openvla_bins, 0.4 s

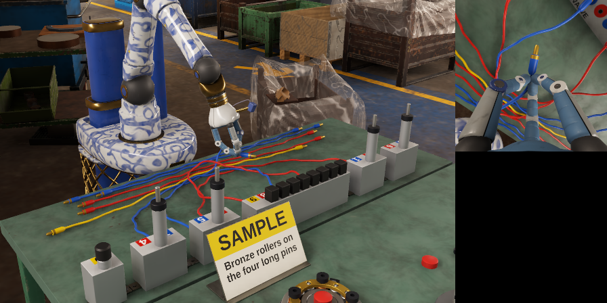R 23 -1 1607, 32 90 29, -61 43 -67, 0, tips 0 -10 147, 6 4 148, -2 5 143. Base. Camera 764, -1 -91 -40

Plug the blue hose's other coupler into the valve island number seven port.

125 159 84 130 178 144 114 128 128 128 128 128 128 128 128 128 128 128 128
